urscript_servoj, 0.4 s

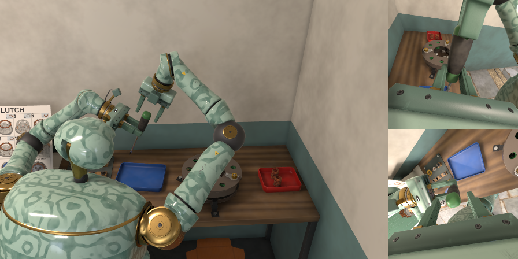R joints 142 28 -82 83 -87 114 29, 496 -61 342, 1 42 -91, 1 -91 -42, 60. L joints 95 30 -50 108 -95 74 146, 495 -29 267, 0 -91 -42, -100 0 0, 26. Torso joints 170. Base. Camera -515 -482 991, 81 21 -55, 26 -97 2
servoj([2.4760, 0.4935, -1.4342, 1.4528, -1.5242, 1.9885, 0.5015]) # right
rq_move(117) # right
servoj([1.6659, 0.5203, -0.8655, 1.8888, -1.6498, 1.2835, 2.5433]) # left
rq_move(194) # left
set_torso([0.170])
set_base([0.000, 0.000, 0.0000])

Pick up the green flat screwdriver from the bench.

servoj([2.3966, 0.5007, -1.4133, 1.5586, -1.5347, 1.8737, 0.6077]) # right
rq_move(216) # left
set_base([0.000, 0.000, -0.0001])
